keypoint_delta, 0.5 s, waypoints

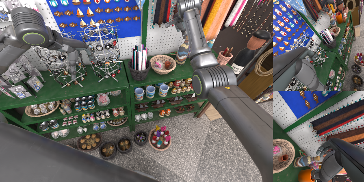R 269 361 740, 44 87 20, -17 -14 98, 57, tips 18 19 148, 28 93 149, 7 93 149, -12 48 79, -25 46 71. L -245 384 454, -6 100 -1, -40 -3 -92, 114, tips 18 13 147, 28 -124 148, 8 -124 149, -11 -47 79, -25 -47 71. Camera 1551, 0 78 63, 100 0 0

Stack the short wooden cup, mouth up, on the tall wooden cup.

R471488544525488522505481526t500498500i500500500m500500500r500500501l500499500 L501506488494498500500501497t500500500i500500500m500500500l500500500
